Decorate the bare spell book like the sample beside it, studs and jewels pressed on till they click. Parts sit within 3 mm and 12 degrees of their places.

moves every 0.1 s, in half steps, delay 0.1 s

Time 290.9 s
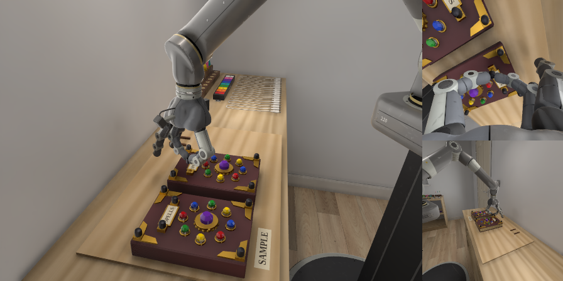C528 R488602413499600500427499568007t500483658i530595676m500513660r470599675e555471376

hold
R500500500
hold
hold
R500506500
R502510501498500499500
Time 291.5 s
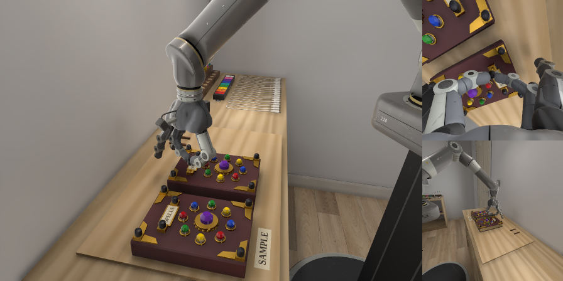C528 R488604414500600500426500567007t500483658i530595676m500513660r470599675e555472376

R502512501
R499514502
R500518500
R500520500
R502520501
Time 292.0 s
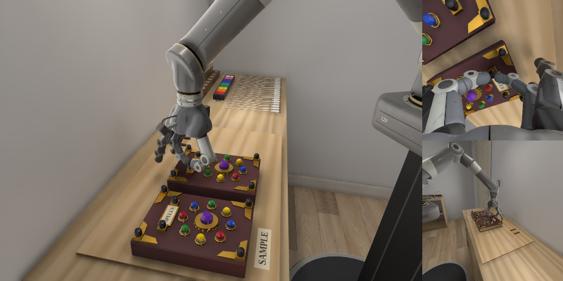C528 R488607414500600499426501568007t500483658i530595676m500513660r470599675e553474377

R500520500
R500522500
R500526500
hold
R500522500
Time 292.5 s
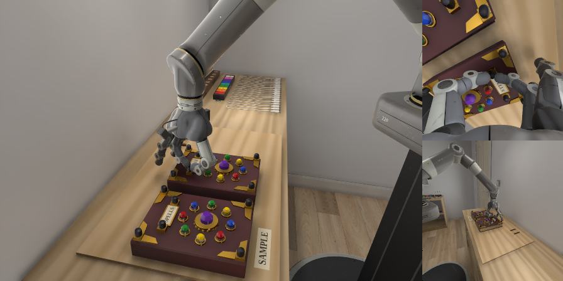C528 R488609414499600499426500567007t500483657i530595676m500514660r470599675e552475377

R501508498
R501496498
R501494498
hold
hold
R500498500t500516490m500474483
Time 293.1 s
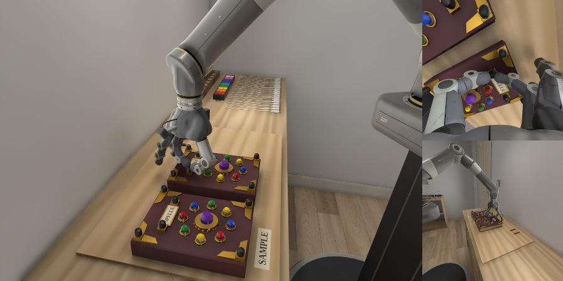C528 R488609414500600499426501568006t500484658i530595676m500513661r470599675e552475377

Rt500506497m500490495
Rt500499500m500501500
R500496500t500498500m500502500
R500488500t500496500m500504500
R502476501t500495500m500505500
R504452500t500489500i500514492m500512500r500512492
R509428499t500483500i500517491m500518499r500519488
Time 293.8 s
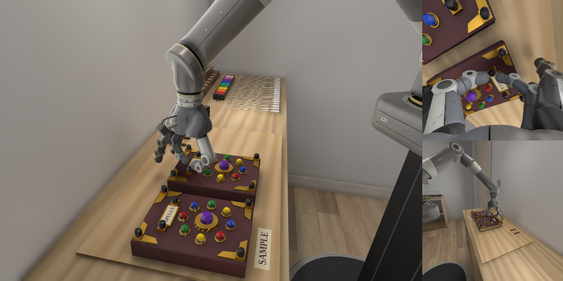C528 R488607414500600499426500567011t500481659i530595676m500516661r470599675e554473377

R520408499t500484501i500517490m500517501r500519487
R531398497i500516489m500511501r500514490e561442492
R546396497i500512491
R565406493i500510492r500508493
R578426494i500505495r500505496
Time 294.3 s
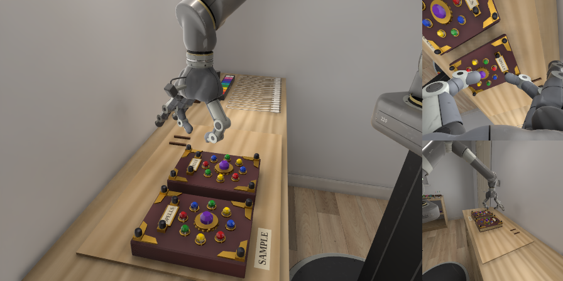C528 R495581413499600499426500567048t500463659i530619662m500535662r470619662e569457376

R585450493i500503497r500504496
R578478492i500503497r500502498
R564500495i500503497
R539512498
R518516498i500505496
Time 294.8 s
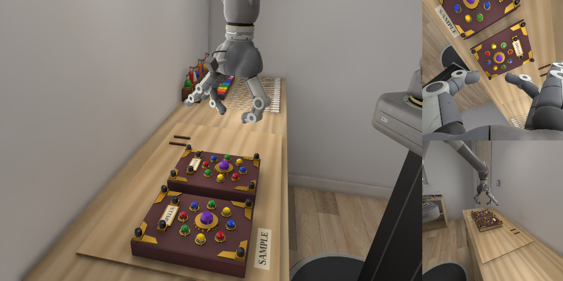C528 R516570412499600499426500567050t500462660i530621660m500535662r470624657e590443381

R505512498i500505496
R503506499
Ri500501499
hold
hold
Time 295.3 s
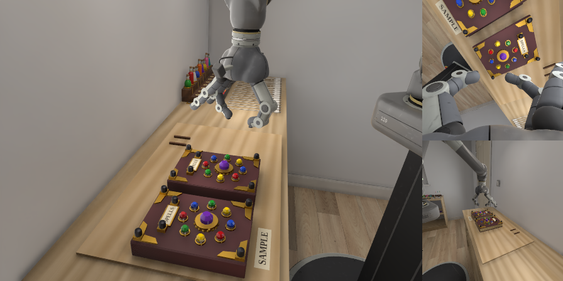C528 R518572411500600499426500567050t500462660i530624658m500535662r470625657e590443380

hold
Ri500502498
hold
hold
hold
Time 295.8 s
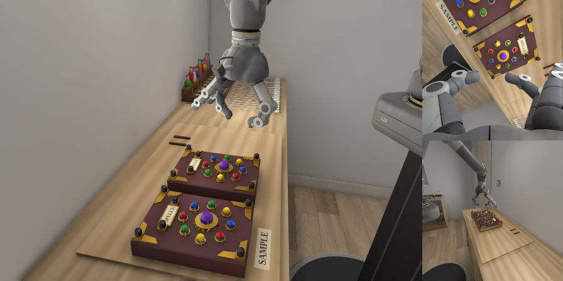C528 R518572411500600499426501567050t500462660i530623658m500535662r470625657e590443380

hold
hold
hold
hold
hold
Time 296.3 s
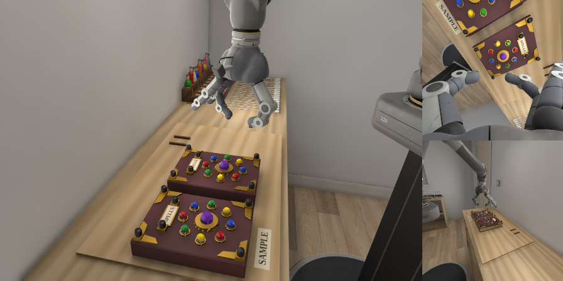C528 R518572411500600499426501567050t500462660i530623659m500535662r470625657e590443380

done
